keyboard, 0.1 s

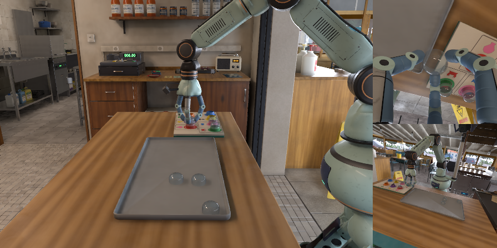R 10 299 1037, 0 100 -1, 14 1 99, 35, tips 0 -26 146, 22 13 146, -22 13 146. Base. Camera 389, 0 30 96, 100 1 0

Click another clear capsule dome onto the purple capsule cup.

> w27 x14
